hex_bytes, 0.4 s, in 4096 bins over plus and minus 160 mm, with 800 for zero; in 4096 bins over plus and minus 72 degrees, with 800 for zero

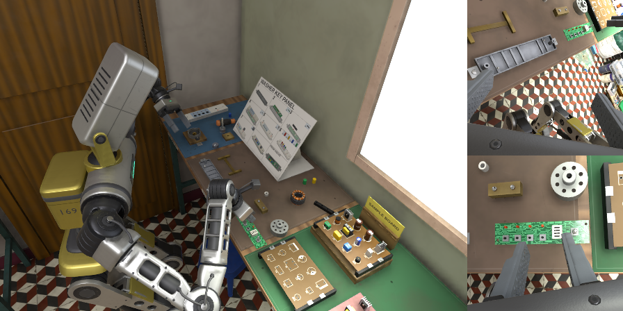R 47 817 676, 38 87 31, 60 3 -80, 37. L -202 722 1040, 57 65 -49, -26 -43 -87, 110. Base. Camera 932, 0 64 77, 100 0 0

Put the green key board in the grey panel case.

8328839987607E28C5A9D800800800800800800000800800800
